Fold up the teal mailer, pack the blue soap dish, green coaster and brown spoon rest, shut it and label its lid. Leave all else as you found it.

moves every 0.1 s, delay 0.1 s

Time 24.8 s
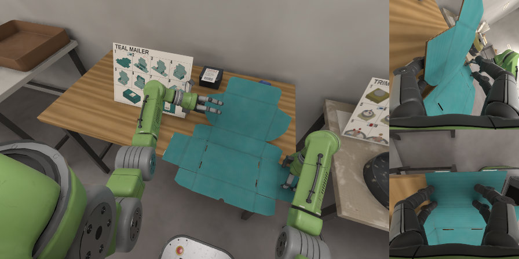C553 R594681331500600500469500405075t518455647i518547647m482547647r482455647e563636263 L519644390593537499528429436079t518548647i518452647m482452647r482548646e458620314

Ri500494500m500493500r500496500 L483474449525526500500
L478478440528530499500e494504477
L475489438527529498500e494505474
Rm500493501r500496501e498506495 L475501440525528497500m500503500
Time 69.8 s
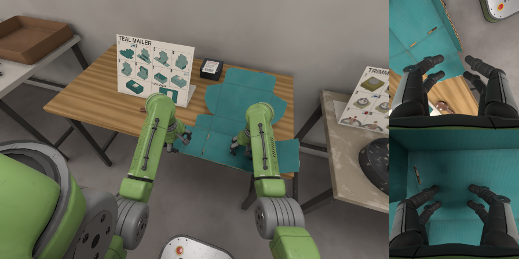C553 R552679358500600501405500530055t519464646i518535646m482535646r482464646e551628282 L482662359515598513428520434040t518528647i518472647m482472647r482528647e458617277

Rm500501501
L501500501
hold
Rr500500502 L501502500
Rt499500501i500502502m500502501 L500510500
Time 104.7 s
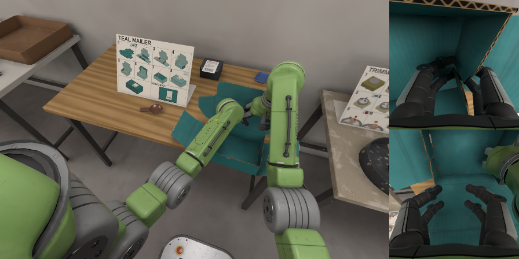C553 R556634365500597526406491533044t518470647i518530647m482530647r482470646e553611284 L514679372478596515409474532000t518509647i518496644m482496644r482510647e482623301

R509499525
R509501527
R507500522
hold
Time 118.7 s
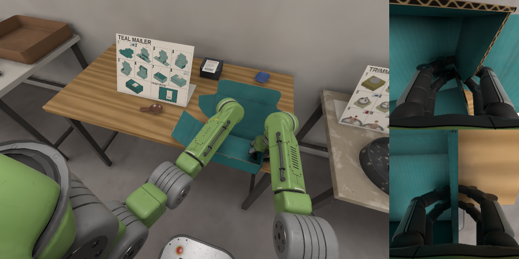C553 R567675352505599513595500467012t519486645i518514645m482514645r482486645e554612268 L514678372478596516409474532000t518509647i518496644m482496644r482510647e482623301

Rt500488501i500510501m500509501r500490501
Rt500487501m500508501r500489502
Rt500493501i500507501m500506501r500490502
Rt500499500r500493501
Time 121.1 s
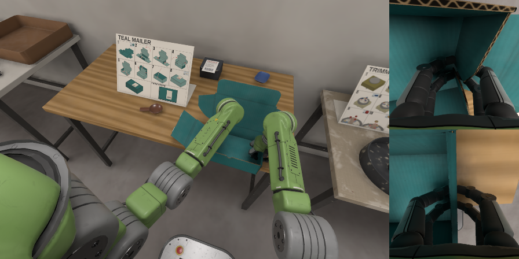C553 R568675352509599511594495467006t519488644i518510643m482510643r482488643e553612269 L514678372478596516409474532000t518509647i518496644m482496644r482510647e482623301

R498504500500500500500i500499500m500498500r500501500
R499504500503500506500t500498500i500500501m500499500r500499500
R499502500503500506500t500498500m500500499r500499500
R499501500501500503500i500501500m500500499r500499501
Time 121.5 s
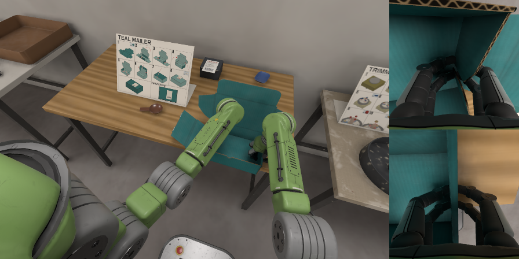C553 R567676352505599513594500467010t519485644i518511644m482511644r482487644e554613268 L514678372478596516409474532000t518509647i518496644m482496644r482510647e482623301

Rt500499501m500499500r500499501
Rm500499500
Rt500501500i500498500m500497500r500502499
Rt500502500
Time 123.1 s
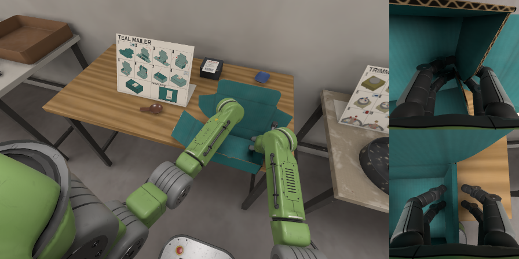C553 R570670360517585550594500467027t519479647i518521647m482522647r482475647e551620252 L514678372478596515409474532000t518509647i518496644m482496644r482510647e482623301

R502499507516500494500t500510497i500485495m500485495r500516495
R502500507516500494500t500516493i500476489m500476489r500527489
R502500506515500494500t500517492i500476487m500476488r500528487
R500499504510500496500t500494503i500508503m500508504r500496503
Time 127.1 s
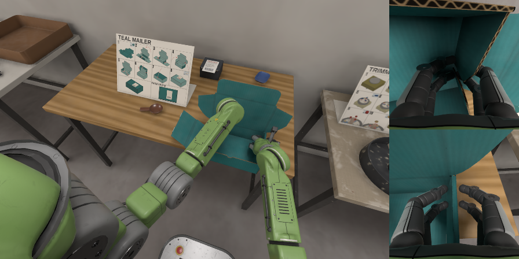C553 R571667363524567570594500467030t518477646i518523646m482523646r482474646e550626243 L514678372478596516409474532000t518509647i518496644m482496644r482510647e482623301

Rm500503500r500490500
R500501500t500499500r500494500
R500501500r500498500
R500501500r500501500
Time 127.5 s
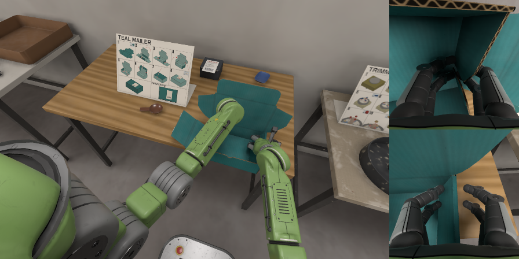C553 R571668363524567570594500467035t518474646i518526646m482526646r482464646e550626243 L514678372478596516409474532000t518509647i518496644m482496644r482510647e482623301

Rr500503500
Rr500504500
Rr500505501
Rr500506500
Rr500506500
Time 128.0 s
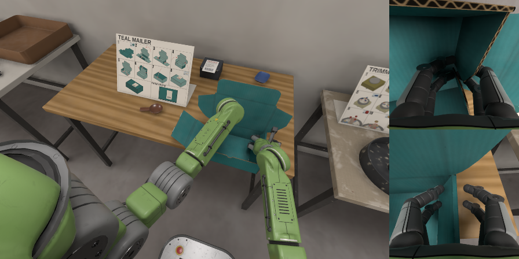C553 R571668363524567570594500467036t518474646i518526646m482526646r482466647e550626243 L514678372478596516409474532000t518509647i518496644m482496644r482510647e482623301

Rr500506500
Rr500506500
Rr500506499
Rr500506499
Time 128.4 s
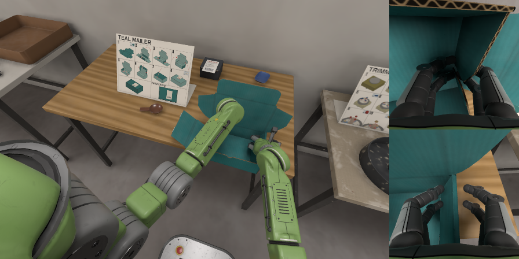C553 R571668363524567570594500467036t518474646i518526646m482526646r482469647e550626243 L514678372478596516409474532000t518509647i518496644m482496644r482510647e482623301

hold
hold
Rr500505499
hold
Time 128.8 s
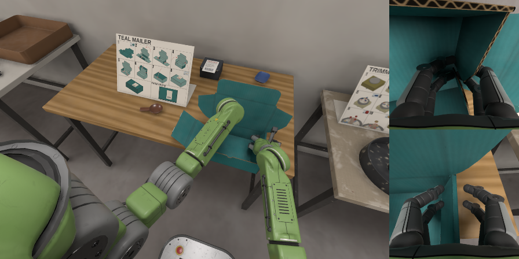C553 R571668363524567570594500467036t518474646i518526646m482526646r482471647e550626243 L514678372478596516409474532000t518509647i518496644m482496644r482510647e482623301

R500501499497500501500t500505500i500495500m500496500r500502499
R499504497493500502500r500501499
R499505496490500503500t500505500m500496500
R499506496489500504500t500502499i500496499m500496499r500506499
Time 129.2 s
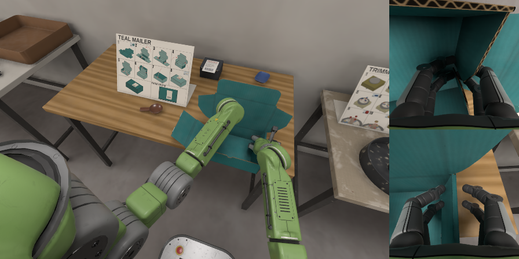C553 R571669362523572566594500467027t518479646i518522646m482523646r482471646e550624245 L514678372478596516409474532000t518509647i518496644m482496644r482510647e482623301

R499506497489500504500t500511495i500483493m500483493r500521494
R499506497489500503500t500517493i500476490m500476490r500528491
R499504497492500502500t500517493i500477489m500478490r500526490
Rt500508497i500490496m500490497r500508498
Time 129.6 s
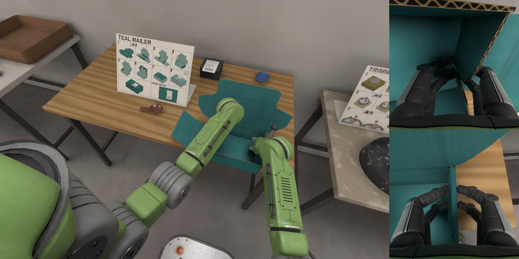C553 R571672361519582554594500467004t518488643i518508641m482509641r482488642e551622251 L514678372478596516409474532000t518509647i518496644m482496644r482510647e482623301

Rt500501500i500497500m500497500r500497502
Rt500499501i500500501m500500501r500494503
Rt500510496i500487494m500487494r500509497
Rt500520489i500474483m500474483r500529482
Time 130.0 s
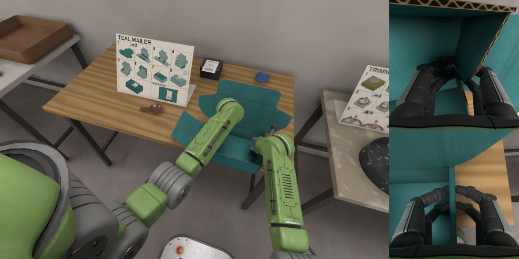C553 R571671361519583553594500467007t519487644i518509642m482510643r482485644e551622251 L514678372478596516409474532000t518509647i518496644m482496644r482510647e482623301

Rt500522488i500472482m500472481r500531481
Rt500520488i500473482r500527483e500513502
Re500513502
Rt500519489
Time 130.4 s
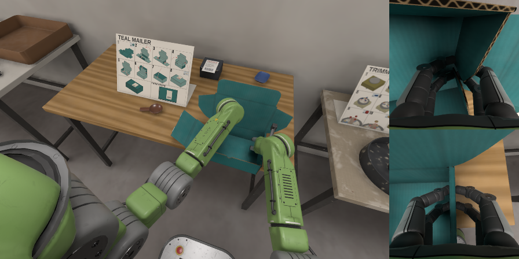C553 R571672361519583553594500467003t519489643i518508641m482508641r482489642e551623251 L514678372478596516409474532000t518509647i518496644m482496644r482510647e482623301

hold
hold
R498505500
R498508500
R498511499499500501500
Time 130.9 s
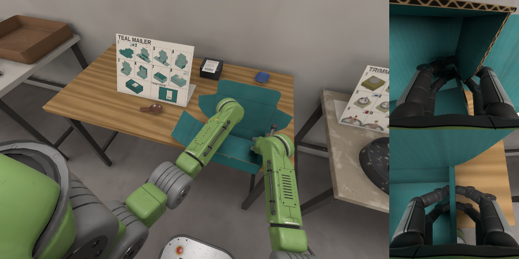C553 R571672361519582554594500467002t519489642i518508641m482508641r482489642e551623251 L514678372478596516409474532000t518509647i518496644m482496644r482510647e482623301

R499513500
R499514499
R498515499
R499516499
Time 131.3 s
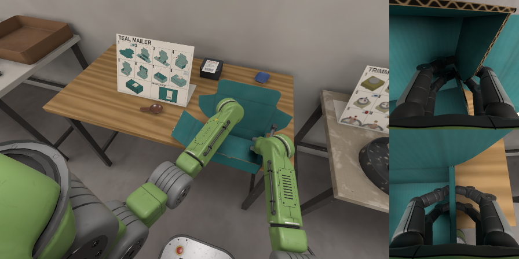C553 R571672361519582554594500467002t519489642i518508641m482508641r482490641e551624252 L514678372478596516409474532000t518509647i518496644m482496644r482510647e482623302

hold
hold
R498516499497500498500t500515493i500479489m500479489r500520490
R498516499497500497500t500511495i500484493m500484493r500516493
R498516499497500497500t500508497i500487495m500487495r500512495
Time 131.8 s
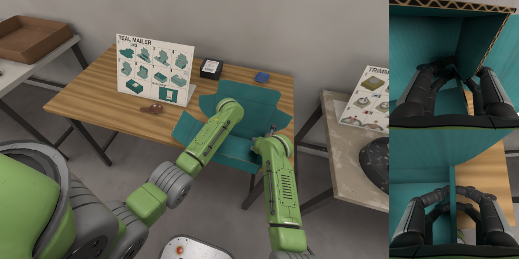C553 R571672361520582554594498467003t519489642i518508641m482508641r482489641e551624252 L514678373478596516409474532000t518509647i518496644m482496644r482510647e482623302

R498517499497500498500t499506497i500489495m500490496r500509496
R499517499497500499500t499505498i500490496m500491497r500508497
Rt500504499i500491497m500493498r500506498
Rt500503500i500492498r500505499
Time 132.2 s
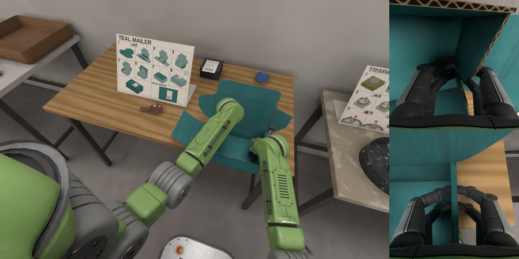C553 R571674361522582552594496467004t518489642i518509641m482509641r482489641e551624252 L514678372478596516409474532000t518509647i518496644m482496644r482510647e482623301

Rt500503499i500493498m500494498
R499509500t500502499i500494498m500495498r500504499
R499508500t500501499i500495498m500497499r500503499
R499510500i500496499r500501500
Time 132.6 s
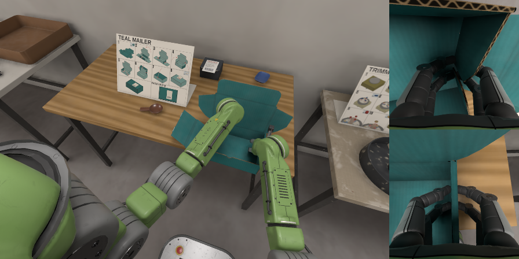C553 R571675361522583552594496467005t519489643i518510642m482510642r482488642e551624252 L514678372478596516409474532000t518509647i518496644m482496644r482510647e482623301

R499511500t499500500i500497499m500498500
R499509500m500499500r500500501
R499509500i500497499
Rr500498502
Rt501499501i500497500
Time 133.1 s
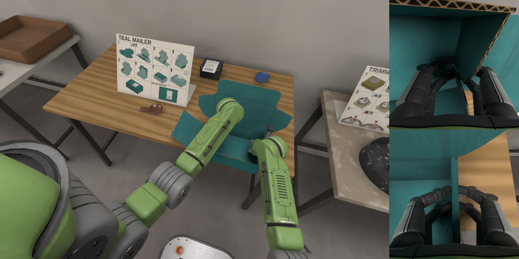C553 R571676361522583552594496467008t519487643i518511643m482511643r482489641e551625252 L514678372478596516409474532000t518509647i518496644m482496644r482510647e482623301

Rr500498502
Ri500497499
R500509500502499499500m500498500
R500509500505499499500
R501509500506500499500
R501509500505500498500t500505499i500492498m500493498r500502502
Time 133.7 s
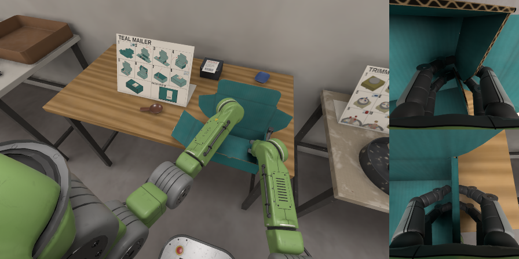C553 R571676361522580556594497467009t519487644i518512643m482512643r482489640e551626250 L514678372478596516409474532000t518509647i518496644m482496644r482510647e482623301

hold
Ri500492498m500493498
hold
hold
R500509499506499497500t500505498i500490496m500491496r500504500
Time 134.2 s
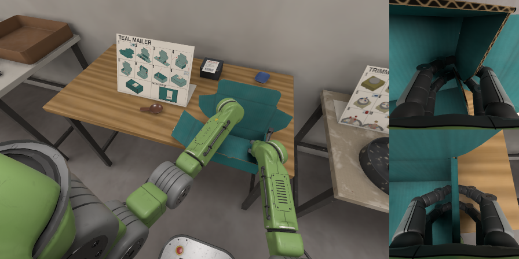C553 R571676361523579557594497467005t519490644i518511644m482511644r482489641e551626250 L514678372478596516409474532000t518509647i518496644m482496644r482510647e482623301

R500509499510499496500i500489495m500490496r500505500
R500509499511499496500
R500510499511499496500
R500511499r500505499
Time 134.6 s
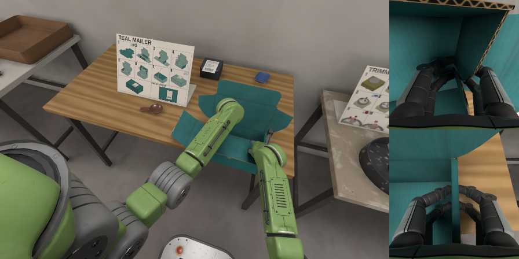C553 R571675361524575562594497467005t519490644i518511644m482511643r482490642e550627246 L514678372479596516409474532000t518509647i518496644m482497644r482510647e482623301

hold
hold
hold
R500510500t500502499i500492497m500494498r500502500
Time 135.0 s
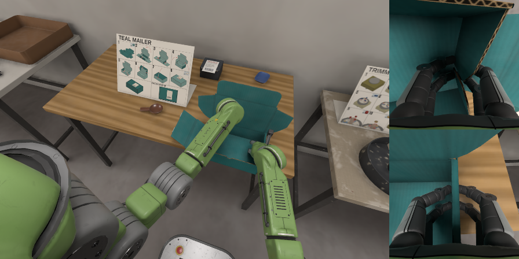C553 R571675361524575562594497467005t519490644i518511644m482511644r482490642e550627246 L514678372478596516409474532000t518509647i518496644m482497644r482510647e482623301

R500509500506500498500t500501500i500494498m500496499r500500501
Rt499500500i500496498m500497499r500498501
Rt500499500i500497499m500498499r500498501
Rt500499500i500498499m500499500r500498501
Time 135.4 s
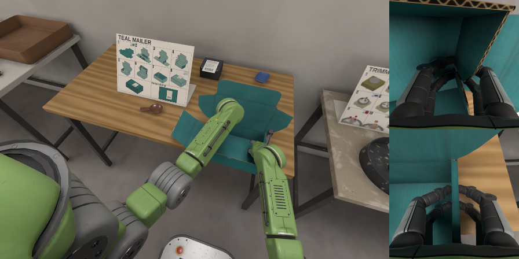C553 R571675361525575562594497467007t518489644i518512644m482511644r482488643e550627246 L514678372478596516409474532000t518509647i518496644m482497644r482510647e482623301

Ri500499500m500499500
Rm500501500
Rt500501500i500496499m500498499
Ri500496499
Rt500498501i500499500m500500501r500498501
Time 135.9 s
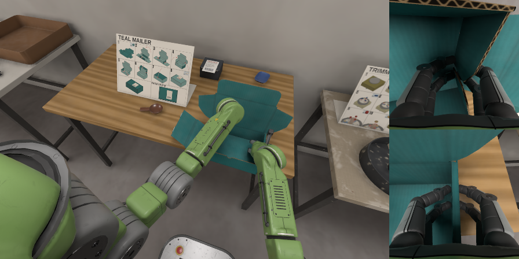C553 R571675362524574563594497467008t518488644i518512645m482512644r482486644e550627246 L514678372478596515409474532000t518509647i518496644m482497644r482510647e482623301

Rt500493502i500506501m500506502r500494502
Rt500490502i500510501m500510502r500491502
Rt500491501i500510501m500510501
Rr500495501
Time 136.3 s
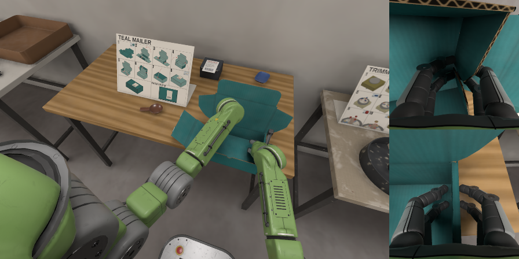C553 R571675362524574563594497467026t518479647i518520646m482520646r482480646e550627246 L514678372478596515409474532000t518509647i518496644m482497644r482510647e482623301

Rt500498500m500503500r500496501
Ri500501500
R500509497t500497500i500503500m500503500r500493501
R500504497503500499500r500493501
R500498497502500501500r500493501
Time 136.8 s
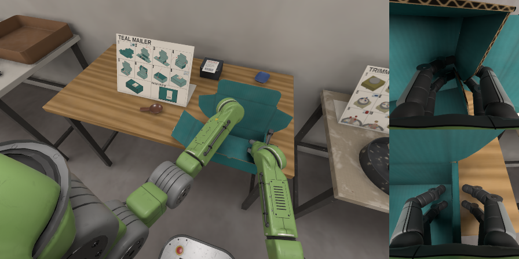C553 R571675362524574563594497467033t518475646i518524646m482524646r482477646e550627246 L514678372478596515409474532000t518509647i518496644m482497644r482510647e482623301

R500493498502500502500r500495501
R500488500501500502500
R500491500r500501500
Rr500503499
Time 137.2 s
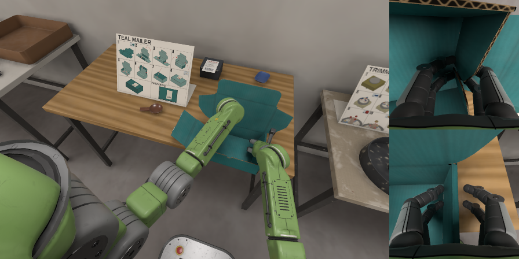C553 R570671361522575563594500467036t518474646i518526646m482526646r482469648e550626245 L514678372478596515409474532000t518509647i518496644m482497644r482510647e482623301

Rr500504499
Rr500505499
Rr500505499
R499499500499500500500r500505499
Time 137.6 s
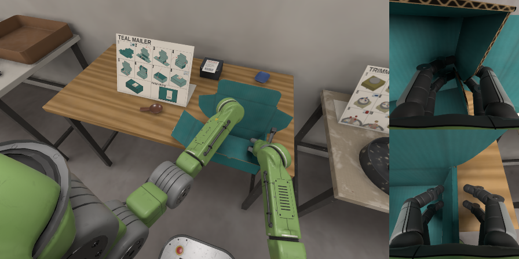C553 R570671361522575563594500467036t518474646i518526646m482526646r482470647e550626245 L514678372478596515409474532000t518509647i518496644m482497644r482510647e482623301

R497498498495500502500r500505499
R495497497490500504500r500505499
R494497496487500505500r500505499
R493497495486500505500
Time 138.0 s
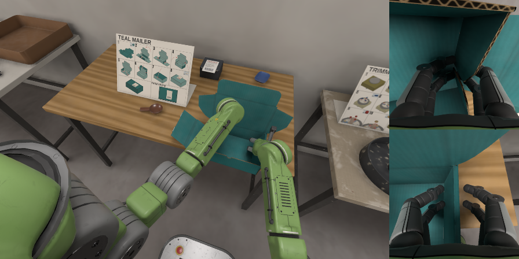C553 R569671360519581556594500467036t518474646i518526646m482526646r482474646e550623249 L514678372478596515409474532000t518509647i518496644m482497644r482510647e482623301

R492497495486500505500
R493496495486500505500t500498500i500502500m500502500r500499500
R494495494485499507500
R496494494483499509500r500498500
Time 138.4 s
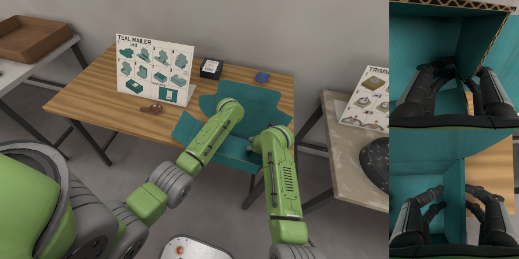C553 R566670357513591538594501467038t518473646i518527646m482527646r482475646e551618258 L514678372478596515409474532000t518509647i518496644m482497644r482510647e482623301

R497495493482499509500
R497494494484499509500t500498500i500502500m500502500r500497500
R498493496490500508500i500502500m500502500r500497500
R498492498497500506500r500497500
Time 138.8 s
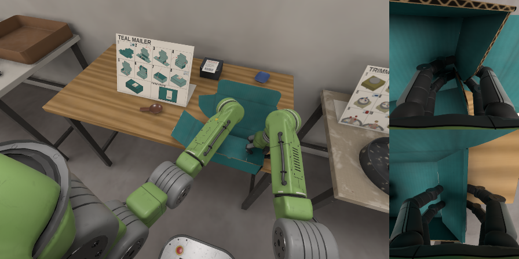C553 R564667353500599517594505467042t518471646i518529646m482529647r482472646e554610267 L514678372478596515409474532000t518509647i518496644m482497644r482510647e482623301

R499492500501500505500
R499493500502500505500t500499500i500501500m500501500r500499500
R500494500502500506500
R500494500502500507500t500499500
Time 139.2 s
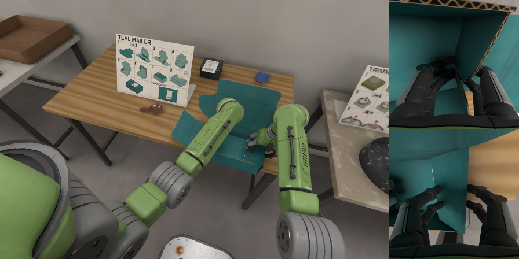C553 R564664353492598517594513467046t518470647i518532647m482532647r482470646e555609267 L514678372478596515409474532000t518509647i518496644m482497644r482510647e482623301

R500495500502500508500
R500496500503500508500t500498500i500501500r500498500
R501496500503500508500t500499500m500499500
R501497500503500508500t500499500
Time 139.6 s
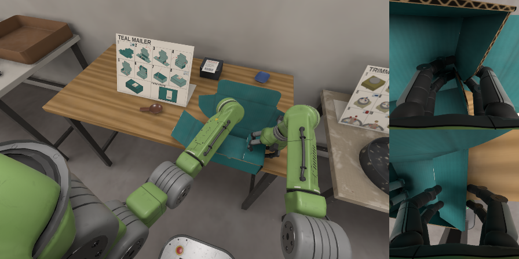C553 R564662353481596521591525468048t518468647i518533647m482533647r482469646e557609266 L514678372478596515409474532000t518509647i518496644m482497644r482510647e482623301

R501498500503500509500i500499500
R501499499503500509500m500498499
R501499499504500510500m500497499
R502499499504500511500
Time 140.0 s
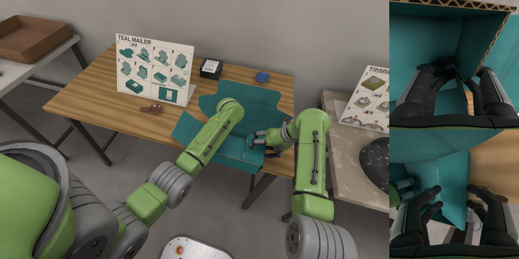C553 R564661353469592525587538470049t518468646i518533647m482534647r482468646e559609264 L514678372478596515409474532000t518509647i518496644m482497644r482510647e482623301

R502500500504500511500
R502500500504500511500m500496500
R502500499504500511500
R502500499504500512500
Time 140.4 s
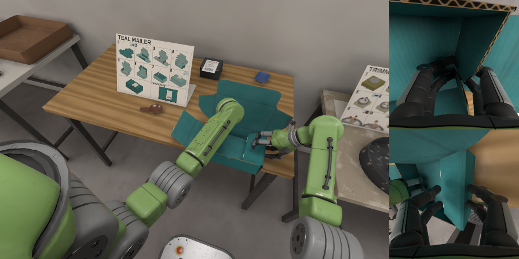C553 R565661353455584531580553472048t518468646i518532647m482533646r482468646e562610264 L514678372478596515409474532000t518509647i518496644m482497644r482510647e482623301

R502500499504500512500m500496500
R502500499504500512500t500503500i500497500m500499500r500502500
R502500499504500512500i500494499m500495499r500505499
R503500499504500514500t500506499i500491498m500491499r500509499
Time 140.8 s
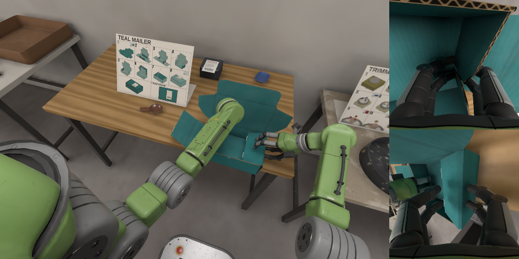C553 R566660352441573535570568476045t518469647i518531647m482532646r482468646e566611264 L514678372478596515409474532000t518509647i518496644m482497644r482510647e482623301

R504500498505501515500t500506499i500491498m500489498r500509499
R504499498505501514500t500505499i500493499r500507499
R503500499504500511500
R503501500503500508500m500492499
